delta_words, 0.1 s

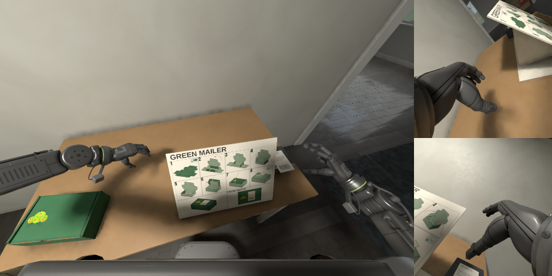R 363 431 273, -58 52 62, -13 -82 56, 81, tips 12 -10 103, 20 89 104, 6 89 105, -8 34 56, -18 33 50. L -274 489 305, 20 97 17, -74 26 -62, 58, tips 13 -4 105, 18 -75 105, 3 -75 105, -11 -75 102, -23 -75 92. Base. Head 0 49. Camera 663, 0 75 66, 100 0 0

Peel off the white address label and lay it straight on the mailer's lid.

R left 1 tipaway 0 close 1t500500500i500500500r500500500l500500500 L left 1 tipaway 0 close 1t499500499i500500500m500500500r500500500l500499499 B504487498
